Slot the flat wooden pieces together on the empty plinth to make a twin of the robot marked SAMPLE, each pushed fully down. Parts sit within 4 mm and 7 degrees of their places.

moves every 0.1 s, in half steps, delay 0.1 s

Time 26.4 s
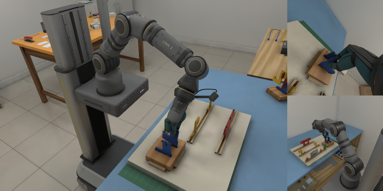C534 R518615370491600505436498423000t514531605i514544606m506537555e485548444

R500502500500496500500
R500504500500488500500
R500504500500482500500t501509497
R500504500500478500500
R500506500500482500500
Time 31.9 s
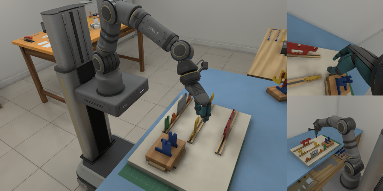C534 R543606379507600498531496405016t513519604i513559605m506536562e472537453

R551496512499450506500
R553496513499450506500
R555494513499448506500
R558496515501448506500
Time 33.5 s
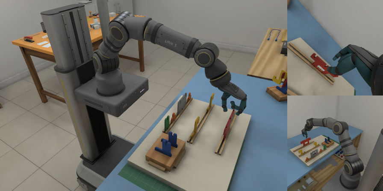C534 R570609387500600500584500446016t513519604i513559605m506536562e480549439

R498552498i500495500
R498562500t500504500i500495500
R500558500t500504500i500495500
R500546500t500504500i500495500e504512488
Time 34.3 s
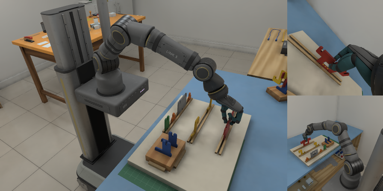C534 R570621387500600500584500446000t513529604i514547606m506537562e481552437

Ri500497499
Rt500504498i500495498
R500496500t501507497i501493497m500500497
R500492500
R500478498i501493498
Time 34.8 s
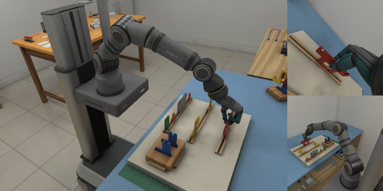C534 R569621387500600500584500446000t513530604i514544605m506537562e481552437

R500468498m500500497
R500456500
R500452500
R500462500m500500497
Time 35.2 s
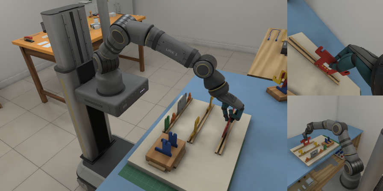C534 R570617386500600500584500446000t513531604i514544606m506537558e481551437

R498476500
hold
hold
hold
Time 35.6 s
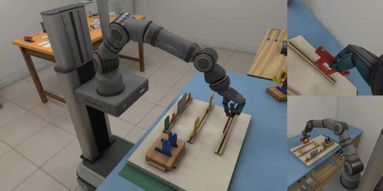C534 R569613387500600500584500446000t513531604i514544606m506537555e480550438

hold
R481490493
R458478483
R424464472498502498500
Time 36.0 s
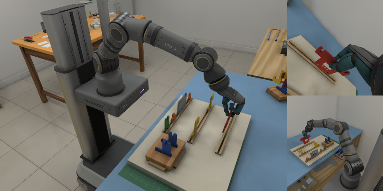C534 R568612386500600500584500446000t513531604i514544606m506537555e480549438

R395456461497502493500
R376452454497502491500
R366450452495502491500
R362450451496504489500
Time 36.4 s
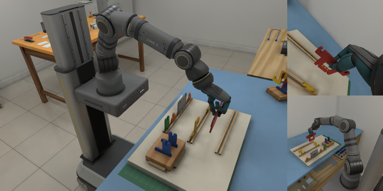C534 R553605380504600499583496445000t513531604i514544606m506537555e469543440

R362452451496504489500
R362456451495504491500
R366462452497502491500
R381476457e441492515
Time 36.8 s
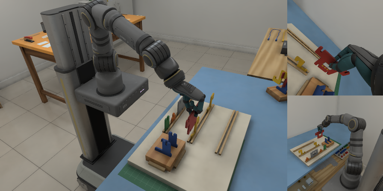C534 R531598372509599496582490444000t513531604i514544606m506537555e456538444

R400492464499500496500e450498506
R431506475
R458516485
R479514493
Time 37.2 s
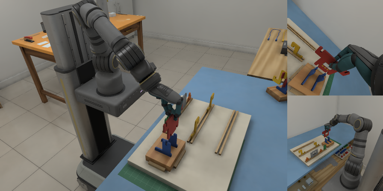C534 R516597367512599495582487444000t513531604i514544606m506537555e448537446

hold
hold
hold
hold
R502502498
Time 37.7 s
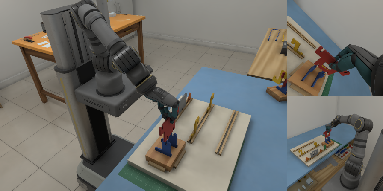C534 R515598366512599495582487443000t513531604i514544606m506537555e446537446

R502508498500502502500
R502512498498502502500
R502514500
R500514500
R500516500
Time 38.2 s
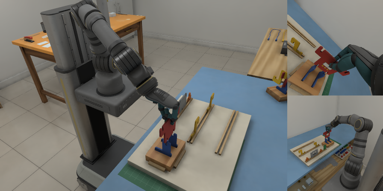C534 R515600366511599494581487443000t513531604i514544606m506537555e447537446

R500516498
R500516498
R502516498502500502500
R502516498
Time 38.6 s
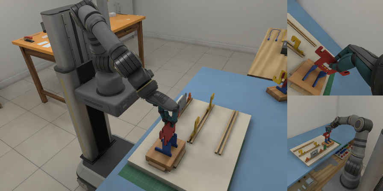C534 R515602366511599494581487443000t513531604i514544606m506537555e446538445

R504516499503500505500
R505514497
R505514497503500505500
R503514496
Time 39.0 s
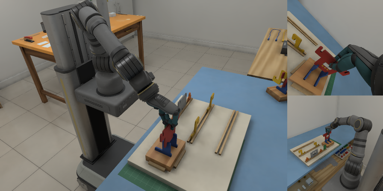C534 R515605366509599495581489443000t513531604i514544606m506537555e447538443

R502514498
R502514500502500502500
R502512500
hold
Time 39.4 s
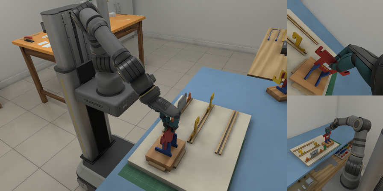C534 R516607365508600496581491443000t513531604i514544606m506537555e448539442

R500504498
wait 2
Rt500504499i501496498
R500500500t500501500i500499500
R500498500t500499500i500501500
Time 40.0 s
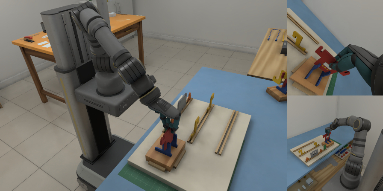C534 R516608365507600496581492443000t513531604i514544606m506537555e448539442

R500494500t500498500i500501500
R502492500t500498500i500501500
R502490498t500498500i499504500
R502480500t500493500i498514500m500500502
